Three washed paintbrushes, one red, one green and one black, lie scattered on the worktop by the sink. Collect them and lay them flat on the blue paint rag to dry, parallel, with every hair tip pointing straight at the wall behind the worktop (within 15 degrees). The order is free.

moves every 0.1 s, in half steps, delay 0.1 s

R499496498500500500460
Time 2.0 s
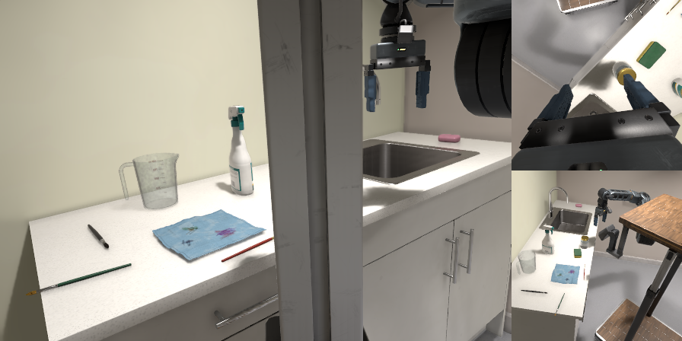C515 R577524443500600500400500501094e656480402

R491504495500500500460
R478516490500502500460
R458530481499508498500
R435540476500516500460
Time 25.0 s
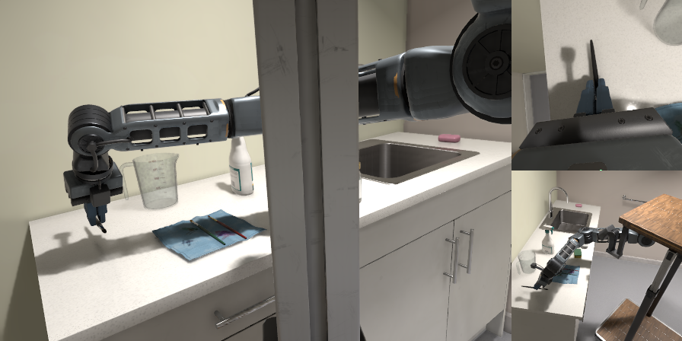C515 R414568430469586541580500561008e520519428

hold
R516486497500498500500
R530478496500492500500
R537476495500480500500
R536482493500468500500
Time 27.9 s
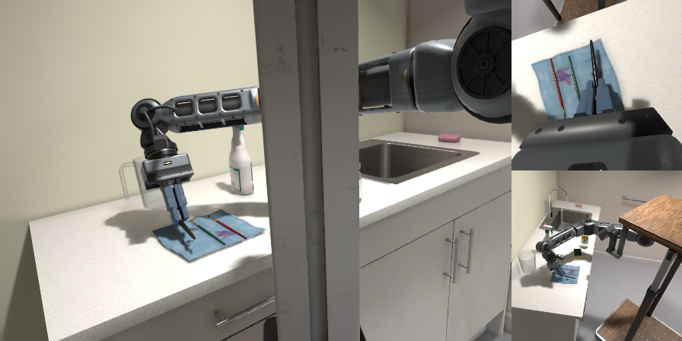C515 R463571421528585457416500445008e535512438

R504528499e499510498
R503520497500500500500e499510498
R502508499
hold
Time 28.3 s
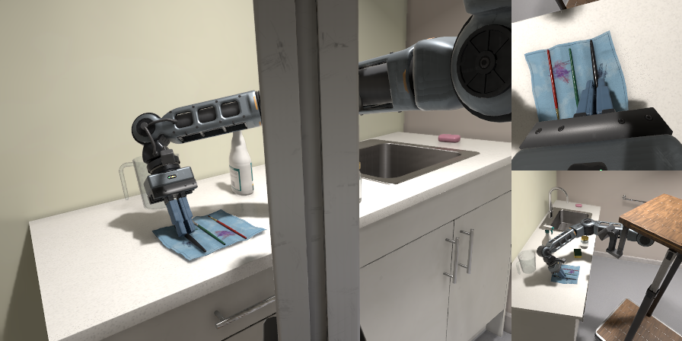C515 R463577421529586457418500443008e535513437

hold
hold
hold
hold
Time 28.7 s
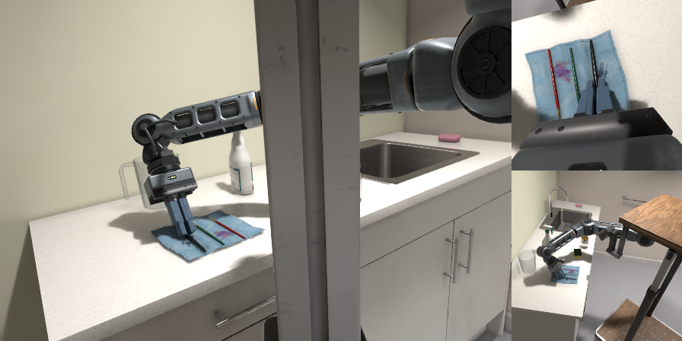C515 R463577421529586457418500443008e535513437

hold
hold
R500496497500500500510
R500492497500500500509
hold
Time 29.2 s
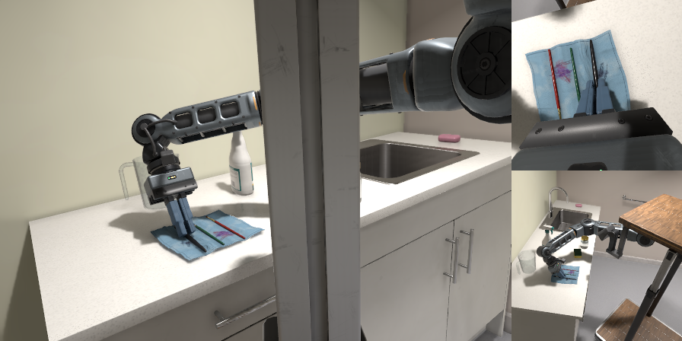C515 R463576421530585457418500443008e535513437

hold
hold
R500492497
R502476496
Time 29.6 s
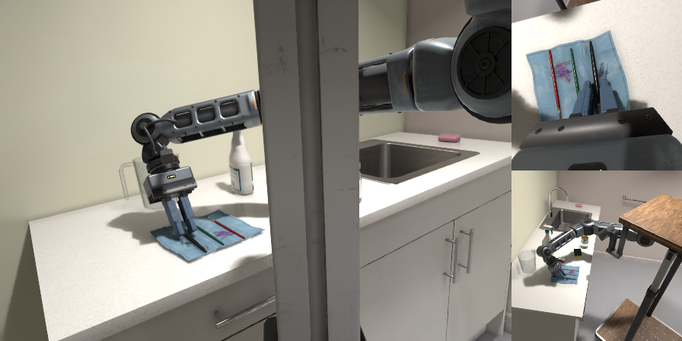C515 R463576421529585457418500443017e535513437

R503452497501500502540
R509422495501500502540
R518402487500500500540
R538404473500500500540
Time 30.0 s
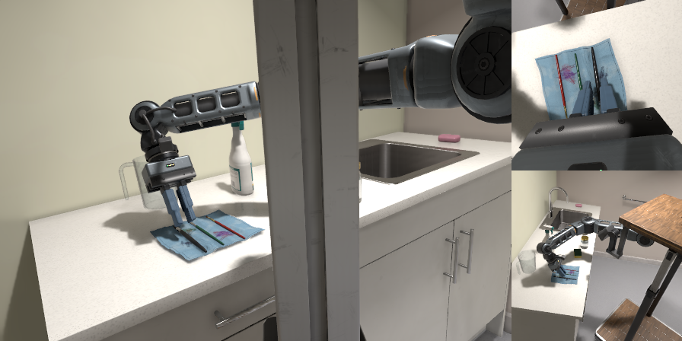C515 R464565420529586458418500443017e538506439

R554422462500500500540
R556450464499502498540e553442516
R542474470499502498540e536450509
R524488482499500498540e519480505
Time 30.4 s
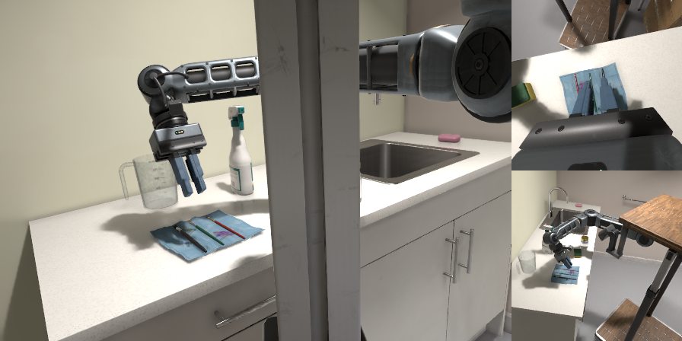C515 R474551414529586458417500444024e547495442

R511496491500500500540e507500502
R503496497500500500540
R502498499500500500540
R502496499500500500539
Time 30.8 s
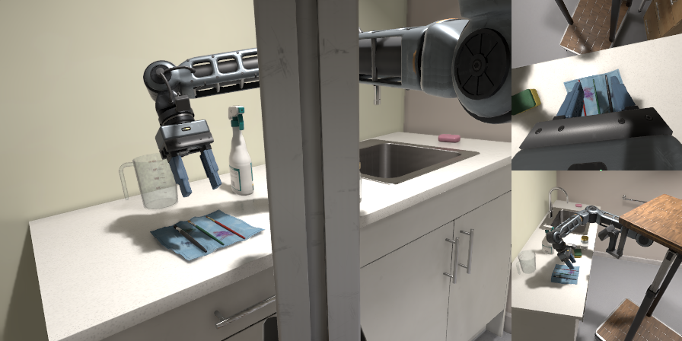C515 R476551413529586458417500444060e549495442

hold
hold
hold
hold
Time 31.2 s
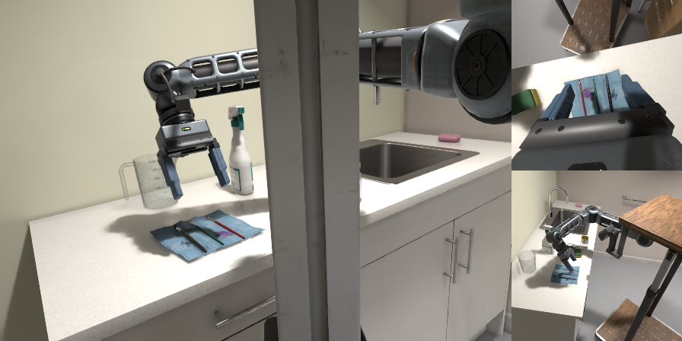C515 R476551413529586458417500444094e549495442

hold
hold
hold
hold
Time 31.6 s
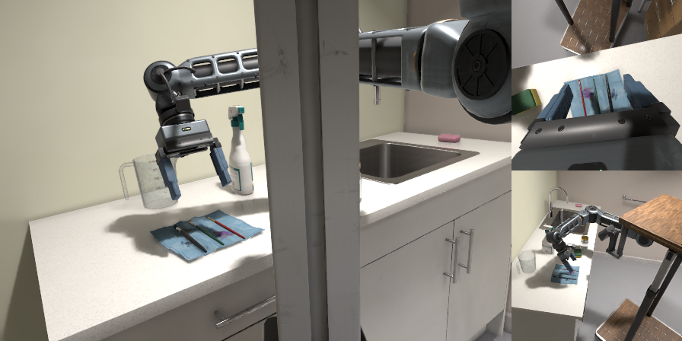C515 R476551413529586458417500444094e549495442

hold
hold
hold
hold
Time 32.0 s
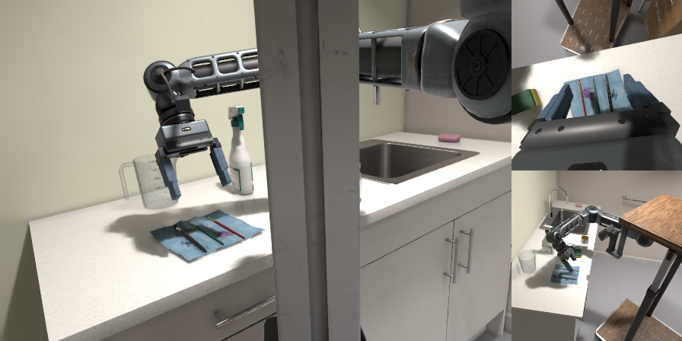C515 R476551413529586458417500444094e549495442

done
